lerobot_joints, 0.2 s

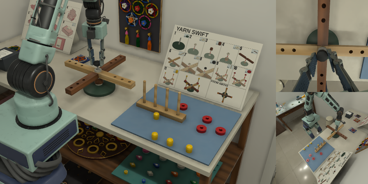R joints 3 30 21 102 -13 50 -169, 509 117 931, 1 0 -100, 23 -97 0, 33. Torso joints 338. Base. Camera -554 -721 1610, 73 43 -54, 50 -86 0
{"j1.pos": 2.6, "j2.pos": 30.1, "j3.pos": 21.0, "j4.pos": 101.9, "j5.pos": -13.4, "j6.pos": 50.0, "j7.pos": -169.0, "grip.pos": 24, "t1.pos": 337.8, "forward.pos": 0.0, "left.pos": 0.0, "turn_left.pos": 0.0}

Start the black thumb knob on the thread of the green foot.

{"j1.pos": 4.1, "j2.pos": 30.8, "j3.pos": 22.9, "j4.pos": 102.1, "j5.pos": -15.0, "j6.pos": 49.6, "j7.pos": -167.8, "grip.pos": 20, "t1.pos": 337.9, "forward.pos": -0.2, "left.pos": 0.1, "turn_left.pos": 0.0}
